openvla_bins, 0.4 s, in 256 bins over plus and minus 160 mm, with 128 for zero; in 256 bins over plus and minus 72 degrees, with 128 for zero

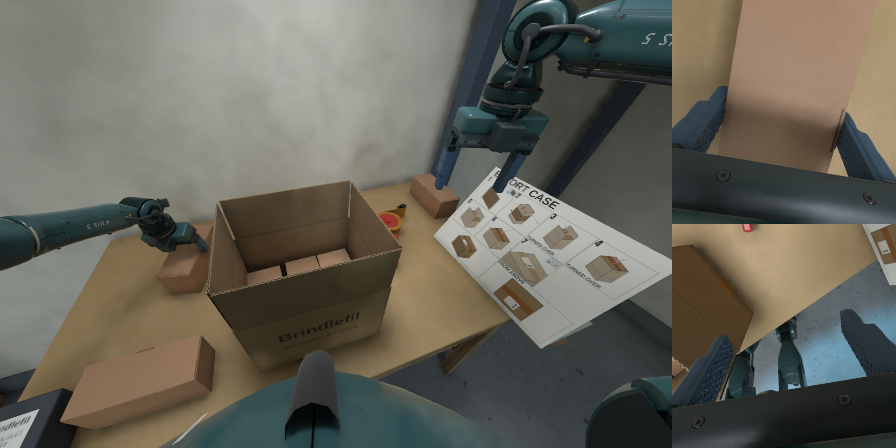R 242 -74 406, -1 75 66, 100 6 -6, 94. L -457 78 695, -3 52 85, 99 -7 7, 88. Base. Head -4 41. Camera 597, 0 -75 -66

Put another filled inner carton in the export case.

128 128 128 128 128 128 219 136 100 98 128 126 128 176 128 128 128 128 128
